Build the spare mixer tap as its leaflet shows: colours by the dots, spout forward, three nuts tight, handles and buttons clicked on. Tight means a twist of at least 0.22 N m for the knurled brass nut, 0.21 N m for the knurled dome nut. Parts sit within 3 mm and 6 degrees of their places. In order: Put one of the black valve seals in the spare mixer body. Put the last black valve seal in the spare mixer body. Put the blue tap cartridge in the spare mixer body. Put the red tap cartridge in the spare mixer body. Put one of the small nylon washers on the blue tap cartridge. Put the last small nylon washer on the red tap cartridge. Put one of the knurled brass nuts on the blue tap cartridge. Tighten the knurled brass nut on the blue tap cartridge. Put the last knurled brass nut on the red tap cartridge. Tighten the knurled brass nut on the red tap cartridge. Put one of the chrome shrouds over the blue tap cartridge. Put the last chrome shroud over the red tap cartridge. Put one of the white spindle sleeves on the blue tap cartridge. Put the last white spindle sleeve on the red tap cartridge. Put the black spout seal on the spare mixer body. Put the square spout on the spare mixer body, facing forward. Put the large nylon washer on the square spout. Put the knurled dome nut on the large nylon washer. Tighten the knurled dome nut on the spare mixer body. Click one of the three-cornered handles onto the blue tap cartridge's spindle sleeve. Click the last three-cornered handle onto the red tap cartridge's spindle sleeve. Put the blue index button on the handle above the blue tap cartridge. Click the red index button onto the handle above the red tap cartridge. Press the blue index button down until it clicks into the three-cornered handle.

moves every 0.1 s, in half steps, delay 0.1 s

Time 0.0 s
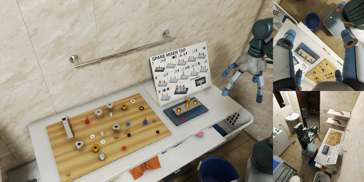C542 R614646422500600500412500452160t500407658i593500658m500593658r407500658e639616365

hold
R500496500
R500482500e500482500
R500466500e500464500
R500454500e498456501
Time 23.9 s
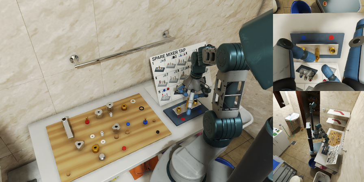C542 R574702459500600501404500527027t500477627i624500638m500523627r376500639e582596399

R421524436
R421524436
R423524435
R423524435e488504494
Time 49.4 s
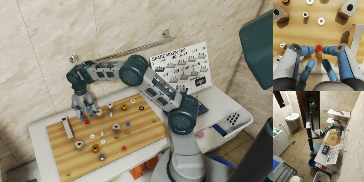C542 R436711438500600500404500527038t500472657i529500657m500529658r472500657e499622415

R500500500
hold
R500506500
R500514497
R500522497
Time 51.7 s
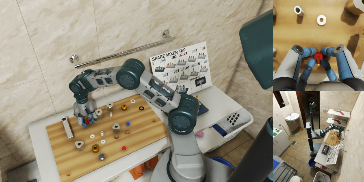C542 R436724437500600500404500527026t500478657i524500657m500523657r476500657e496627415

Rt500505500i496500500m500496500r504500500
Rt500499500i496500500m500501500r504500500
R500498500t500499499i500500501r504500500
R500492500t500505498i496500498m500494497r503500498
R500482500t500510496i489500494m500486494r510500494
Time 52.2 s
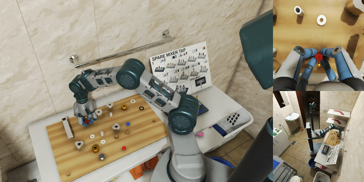C542 R436724437500600500404500527023t500480658i521500658m500522658r480500658e496627415

R500472500t500514494i482500490m500481491r516500491
R500468500i482500491m500481491r517500491
R500466500
R500466500r516500492
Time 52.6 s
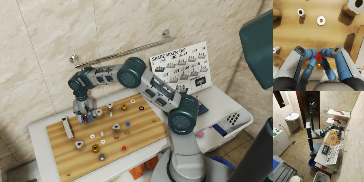C542 R436719437500600500404500527018t500483657i519500657m500520657r482500656e498624415

R500466500i483500491
R500474500
hold
R500498500
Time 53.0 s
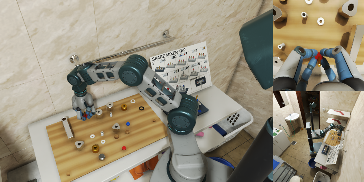C542 R436712437500600500404500527018t500483657i519500657m500520657r482500656e499621414

hold
hold
R520498503
R544496505
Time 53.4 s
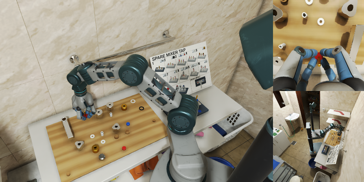C542 R436712437500600500404500527018t500483657i519500657m500520657r482500656e499621414

R569494509e558480502
R585494512
R598494515
R605492515
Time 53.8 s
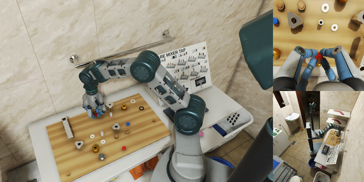C542 R451711439500600501404499527018t500483657i519500657m500520657r482500656e510617414

R611492516
R611492516
R609492517
R609492517
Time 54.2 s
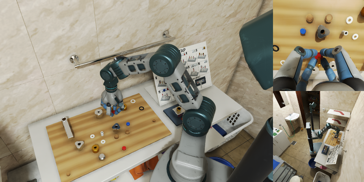C542 R475710443499600501404499527018t500483657i519500657m500520657r482500656e528609413

R611492516
R609492514
R608492515t500513493m499481490r515500492
R609494517
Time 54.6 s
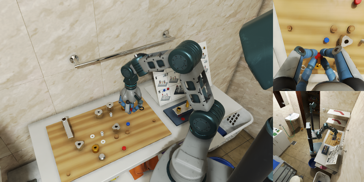C542 R498708446499600500404499526018t500483657i519500657m500520657r482500656e545603411

R609494517i484500492e572488480
R609492517e569492479
R609492517
R608494515
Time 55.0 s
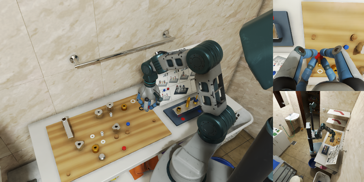C542 R521706450499600500404499526018t500483657i519500657m500520657r482500656e560600407

R608494515
R609492514
R608492515
R601494516
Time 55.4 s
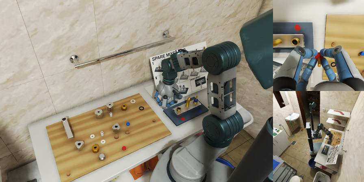C542 R544705453499600500404499526018t500483657i519500657m500520657r482500656e572598402

R585502512
R567510511
R543518508i484501492m499480490r514501493
R524522505
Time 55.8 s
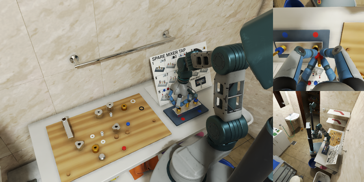C542 R561706455500600500404500527018t500483657i519500657m500520657r482500656e580598400

R508516501
hold
hold
hold
R500504500
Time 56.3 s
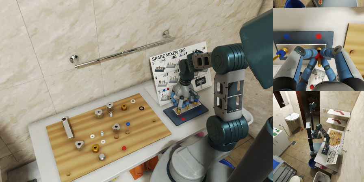C542 R563709456500600500404500527018t500483657i519500657m500520657r482500656e580599402

R500506500
R500508500
R500508500t500513493i485501492m499480489r514501493
R502510499i485501492m499480489r514501493
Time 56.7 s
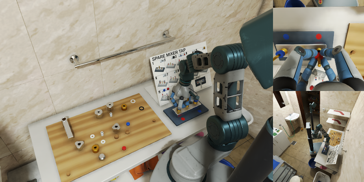C542 R563710456500600500404500527018t500483657i519500657m500520657r482500656e580599403

R502512499i485501492m499480489r514501493
R500514500i485501492m499480489r514501493
R500514500i485501492m499480489r514501493
R499508498i485501492m499480489r514501493
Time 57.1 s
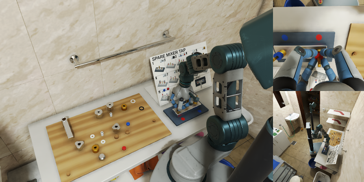C542 R564713456500600500404500527018t500483657i519500657m500520657r482500656e579600404

Ri485501492m499480489r514501493
Ri485501493m498480489r514501493
Ri485501493m498480489r514501493
R500502500i485501493m498480489r514501493
Ri485501493m498480489r514501493
Rt500510495i489501495m499485492r511501495
Rt500504499i496500499m500495498r504500499
Rt500499500i501500500m500501500r499500500
Rt500497500i503500500m500503500r497500500
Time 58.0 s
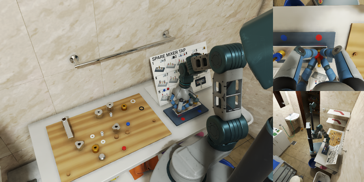C542 R564713456500600500404500527019t500483657i520500657m500521657r481500657e579600405

Rt500495500i505500500m500505500r495500500
Rt500490500i509500500m500509500r491500500
Ri506500500m500506500r493500500
Rt500495500m500503500
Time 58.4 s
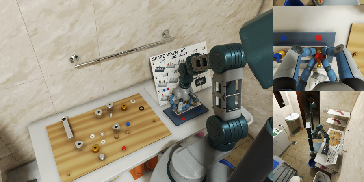C542 R564714456500600500404500527034t500474657i526500657m500527657r474500657e579600405

hold
R500492500
R500482500
R500470500
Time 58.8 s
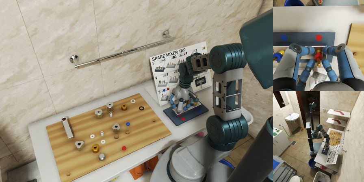C542 R564713456500600500404500527038t500472657i528500657m500529657r472500657e579600404

R500458500
R500446500e512494469
R496442498
R482448493
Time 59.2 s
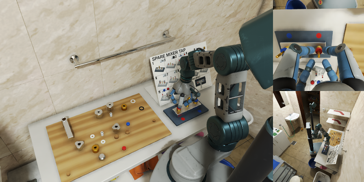C542 R563703456500600500404500527038t500472657i528500657m500529657r472500657e581598399

R463460490
R435482478499502498500
R413498469
R401508466498502501500
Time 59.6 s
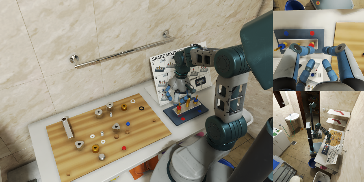C542 R554696452501600500404500528038t500472657i528500657m500529657r472500657e580596395

R398512465498502501500
R400512464500504500500
R398512465
R400512464498502501500
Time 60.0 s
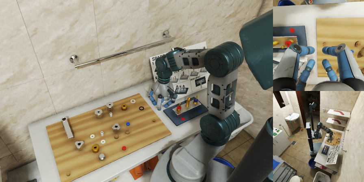C542 R532699445501600500405501530038t500472657i528500657m500529657r472500657e572596397

R400512464500502503500
R398510465500502503500
R398512465500502500500
R398512465500504500500
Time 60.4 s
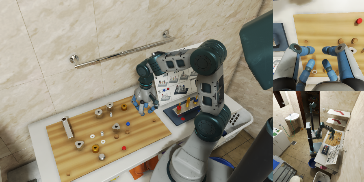C542 R510701437500600500405500531038t500472657i528500657m500529657r472500657e561597401

R400512464
R401510466500502503500
R401512466500502503500
R398512465500504500500
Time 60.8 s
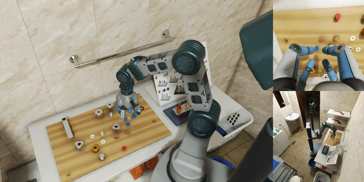C542 R489703430500600500406500533038t500472657i528500657m500529657r472500657e546599404

R400512464
R400512464501502502500e428534500
R401512466e432538498
R405510468500502503500
